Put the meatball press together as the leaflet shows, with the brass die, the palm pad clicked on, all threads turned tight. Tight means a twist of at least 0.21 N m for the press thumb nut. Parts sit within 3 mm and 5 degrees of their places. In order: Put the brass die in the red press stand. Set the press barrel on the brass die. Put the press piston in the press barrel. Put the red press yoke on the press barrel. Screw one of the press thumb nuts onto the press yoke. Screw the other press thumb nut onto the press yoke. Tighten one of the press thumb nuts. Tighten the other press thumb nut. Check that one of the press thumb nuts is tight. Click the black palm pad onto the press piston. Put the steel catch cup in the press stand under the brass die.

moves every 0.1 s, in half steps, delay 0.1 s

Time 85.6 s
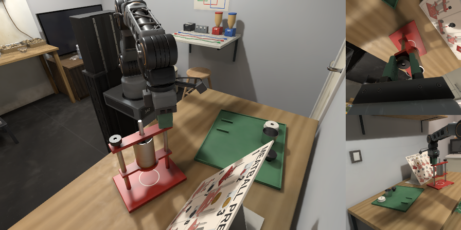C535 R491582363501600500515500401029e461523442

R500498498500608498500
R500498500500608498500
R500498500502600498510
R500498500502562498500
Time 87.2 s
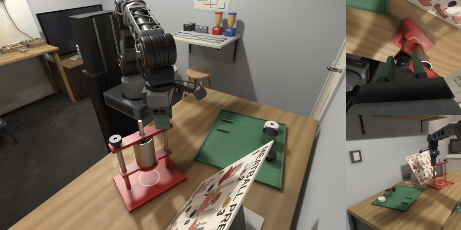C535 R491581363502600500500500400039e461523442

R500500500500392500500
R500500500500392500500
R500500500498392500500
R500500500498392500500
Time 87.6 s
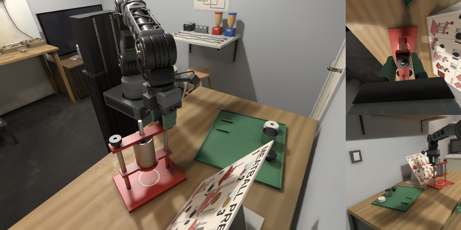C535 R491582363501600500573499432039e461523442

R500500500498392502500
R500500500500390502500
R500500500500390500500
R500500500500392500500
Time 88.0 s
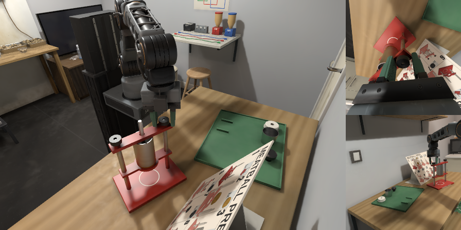C535 R491582363501600499600499508039e461523443

R500500500498392502500
R500500500498392502500
R500500500498392500500
R500500500500392500500
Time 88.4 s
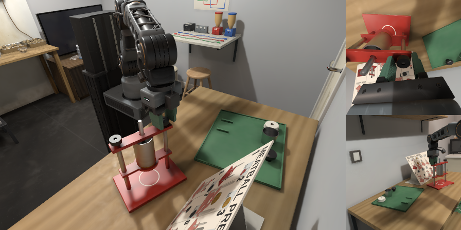C535 R491582363501600499561500579039e461523443

R500500500500392502500
R500500500498392502500
R500500500498392500500
R500500500500392500500
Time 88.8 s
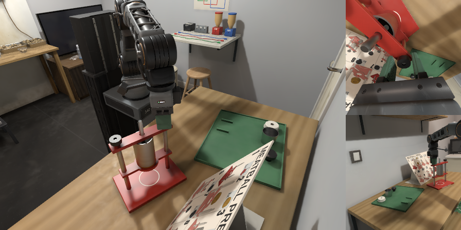C535 R491582363501600499484501599039e461523443

R500500500500392500500
R500500500498392500500
R500498500498394500500
R500500500498392502500
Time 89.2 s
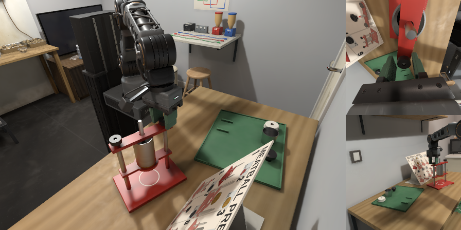C535 R491582363502600500416502555039e461523442

R500500500498400502500
R500500500500436500500
R500502500
R500502500500498500500
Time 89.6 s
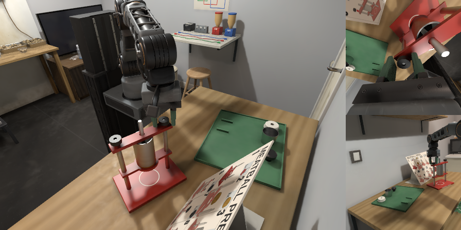C535 R491582363502600500401502490039e461523442

hold
hold
R500500500500500500461
hold
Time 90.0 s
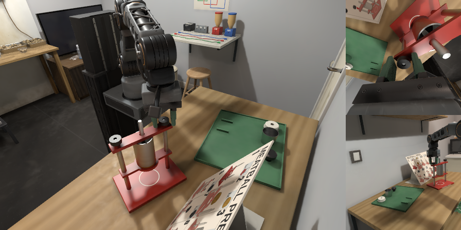C535 R491582363502600500401502489039e461523442

hold
hold
hold
hold
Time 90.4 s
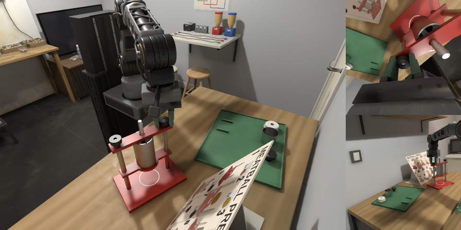C535 R491582363501600500401501488029e461523442

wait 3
R500500500500546500500
R500500500500592500500
R500500500502606500500
R502500500502608498500
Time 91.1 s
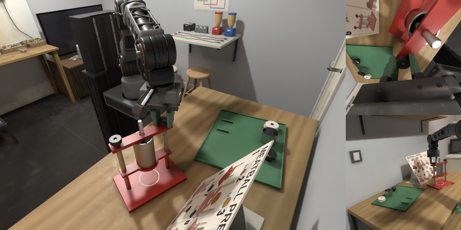C535 R491582363501600499405501533029e461523443

R502500500502608498500
R502500500502608500500
R502500500502608500500
R502500498502608500500
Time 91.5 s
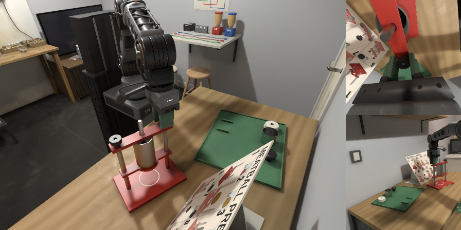C535 R491582363501600499460501592029e461523443

R502500498502608498500
R502500498502608498500
R502500498502608498500
R502500498502608498500
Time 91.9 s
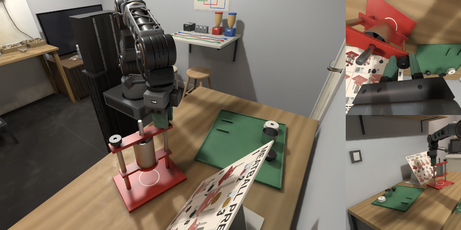C535 R491582363501600499540500591029e461523443

R502500498502608498500
R502500498502608498500
R502500498502608498500
R502500498500608498500
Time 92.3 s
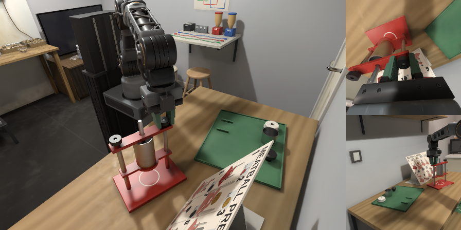C535 R491582363501600500595499533029e461523443

R502500498500608498500
R500498498500608498500
R500498498500608498500
R500498498500610498500
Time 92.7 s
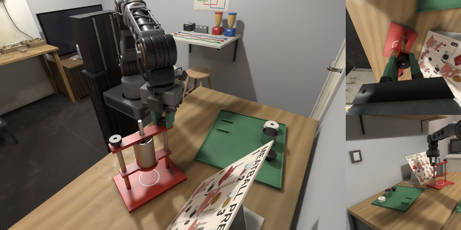C535 R491582363501600500588499453029e461523443

R500498498500610498500
R500498498502608498500
R500498498502606498500
R500498498502606500500
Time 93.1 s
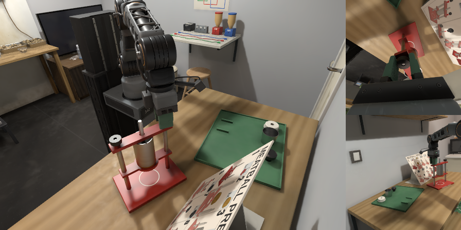C535 R491582363502600500524499403029e461523442

R500498498502610500500
R500498498502610500500
R500498498502608500500
R500498500502600498511
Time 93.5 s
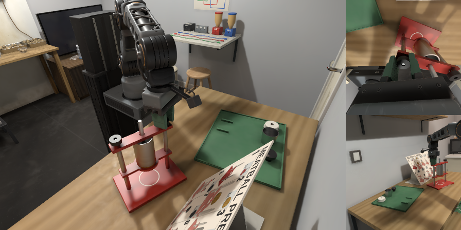C535 R491582363501600500444500417028e461523442

R500498500500562498500
hold
hold
hold
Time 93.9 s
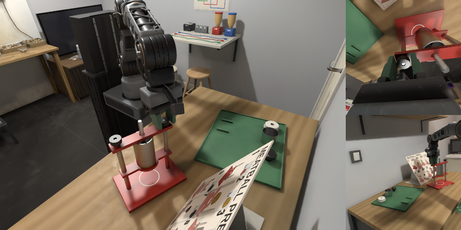C535 R491582363502600499418501443039e461523443

R500500500500500500500
R500500500500492500500
R500500500500454500500
R500500500500414500500
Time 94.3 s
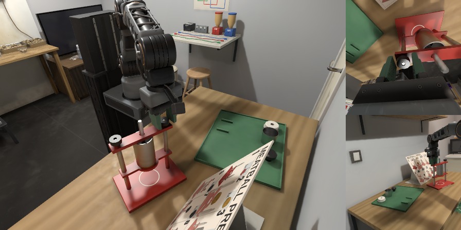C535 R491582363502600500422501437039e461523443

R500500500498396500500
R500500500498392500500
R500500500498390502500
R500502500498392502500
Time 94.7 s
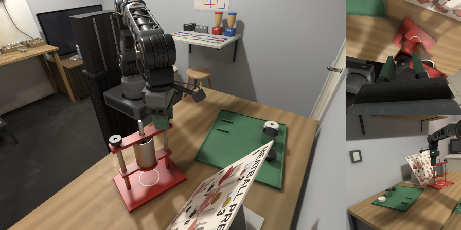C535 R491582363502600500489500401039e461523442

R500500500500392500500
R500500500500392500500
R500500500498392500500
R500500500498392500500
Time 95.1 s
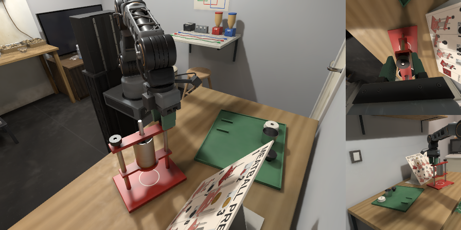C535 R491582363502600500566499425039e461523442

R500500500500394500500
R500500500500392502500
R500500500498392502500
R500498500498392500500
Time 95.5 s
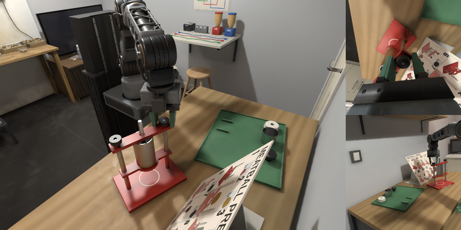C535 R491582363501600500600499498039e461524442

R500500500500390500500
R500500500500392500500
R500500500498392500500
R500500500498392500500
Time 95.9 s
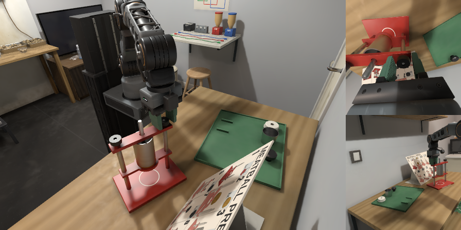C535 R491582363502600500569499572039e461524442

R500500500498394500500
R500500500498392502500
R500500500498390502500
R500500500500390500500
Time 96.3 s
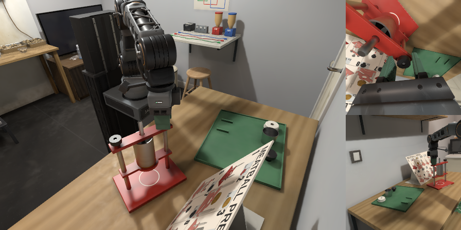C535 R491582363501600499494501600039e461523443

R500500500500394500500
R500500500498394500500
R500500500498392500500
R500500500498392500500
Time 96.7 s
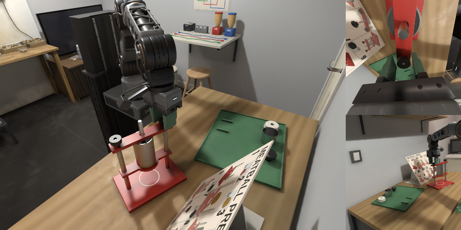C535 R491582363502600500422502563039e461523442

R500500500498392500500
R500500500498400500500
R500500500500438502500
R500502500
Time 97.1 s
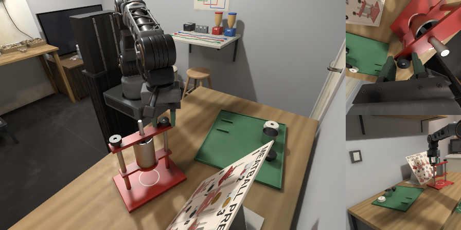C535 R491582363502600500400502492039e461523442

R500502500500498500500
R500500500
hold
R500500500500500500461
R500500500
hold
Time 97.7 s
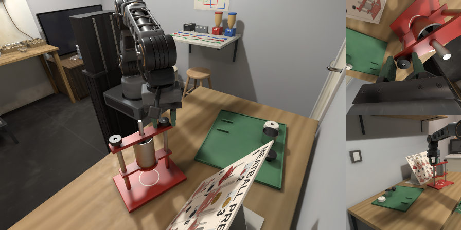C535 R491582363501600500401501488039e461524442

hold
hold
hold
R500500500500508500500
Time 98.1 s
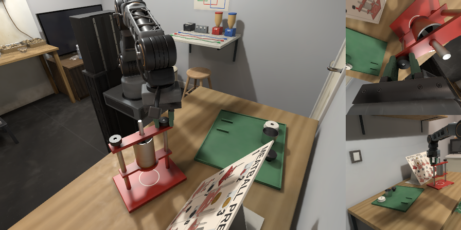C535 R491582363501600500401501488029e461524442

R500500500500546500500
R500500500500586500500
R502500500500602498500
R502500500502606498500
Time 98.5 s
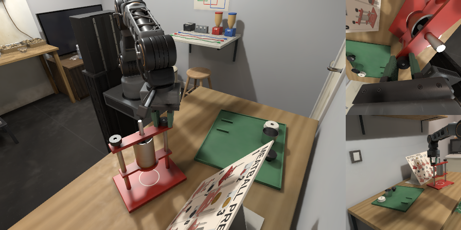C535 R491582363501600499403501522028e461523442

R502500500502606498500
R502500500500600498500
R502500500500562500500
hold
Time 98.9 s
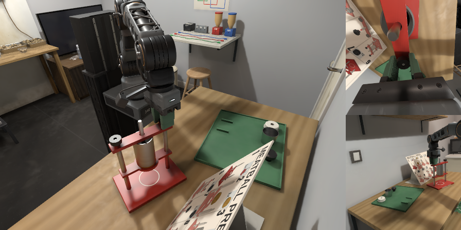C535 R491582363501600499448501585028e461523442

hold
hold
R502500498500500500514
hold
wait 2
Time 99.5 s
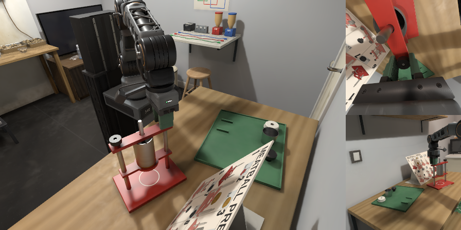C535 R491582363501600499456501590028e461523442

hold
hold
hold
hold
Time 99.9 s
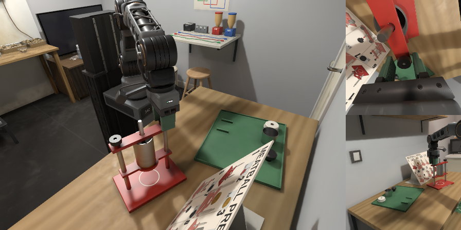C535 R491582363501600499456501590042e461524442

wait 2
R498476502
R496452501500498500503
R487440492500488500500
R478440481500478500500
